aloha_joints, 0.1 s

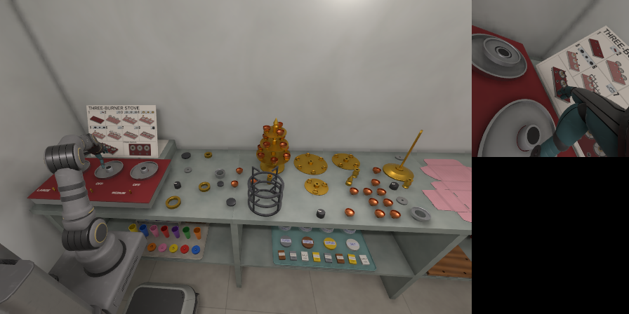R joints -7 20 22 98 -17 27 13, 518 238 994, 1 0 -100, 90 44 1, 81, tips 13 -23 96, 18 110 90, 4 110 92. Torso joints 533. Base. Camera -298 -568 1678, 78 9 -61, 8 -100 -4
[-0.126, 0.346, 0.390, 1.713, -0.303, 0.465, 0.223, 1.00, 0.013, -0.023, 0.096, 0.018, 0.110, 0.090, 0.004, 0.110, 0.092, 0.533, 0.000, 0.000, 0.000]

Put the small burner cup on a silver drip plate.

[-0.015, 0.277, 0.363, 1.816, -0.246, 0.428, 0.180, 1.00, 0.013, -0.024, 0.096, 0.018, 0.107, 0.093, 0.004, 0.106, 0.096, 0.533, 0.000, 0.000, 0.000]
